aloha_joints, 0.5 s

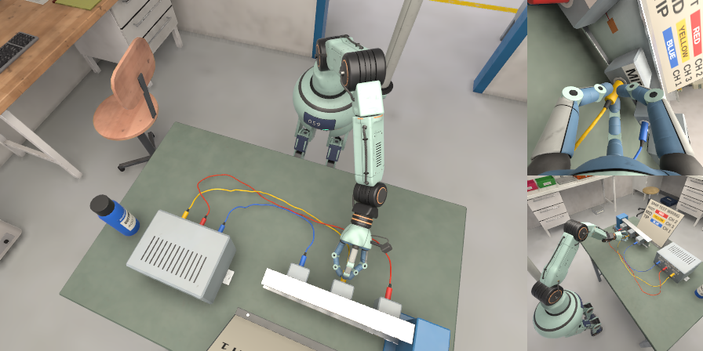R joints -27 46 87 49 -33 25, 716 266 76, 91 2 -42, 23 -86 45, 10, tips 0 -12 144, 7 7 143, -15 7 145. Torso joints 292. Base. Camera 954 168 1005, -43 -24 -87, -38 92 -7
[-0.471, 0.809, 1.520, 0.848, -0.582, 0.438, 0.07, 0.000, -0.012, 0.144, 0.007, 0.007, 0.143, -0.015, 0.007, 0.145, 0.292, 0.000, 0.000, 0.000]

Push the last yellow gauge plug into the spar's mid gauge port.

[-0.471, 0.805, 1.534, 0.842, -0.586, 0.448, 0.00, 0.000, -0.010, 0.144, 0.007, 0.004, 0.143, -0.010, 0.004, 0.144, 0.292, 0.000, 0.000, 0.000]
